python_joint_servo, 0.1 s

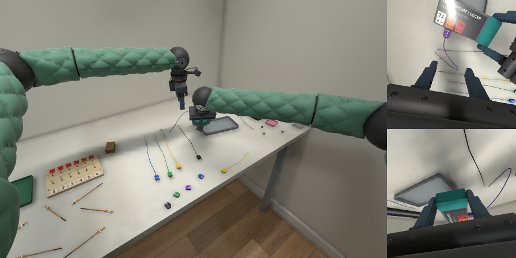R joints 92 9 -97 89 59 -68 65, 853 243 876, 54 21 -82, -40 92 -3, 58. L joints 107 52 -106 96 90 -81 165, 862 344 954, 19 6 -98, -84 -51 -19, 56. Torso joints 542. Camera 149 34 1321, 79 28 -55, 33 -94 0
right.servo_j([1.608, 0.150, -1.685, 1.556, 1.035, -1.179, 1.130])
right.gripper.move(0.058)
left.servo_j([1.870, 0.899, -1.844, 1.682, 1.569, -1.411, 2.887])
left.gripper.move(0.056)
torso.move(0.542)

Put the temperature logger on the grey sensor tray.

right.servo_j([1.602, 0.121, -1.675, 1.511, 1.032, -1.254, 1.251])
right.gripper.move(0.048)
left.servo_j([1.909, 0.978, -1.831, 1.768, 1.587, -1.459, 2.888])
left.gripper.move(0.068)
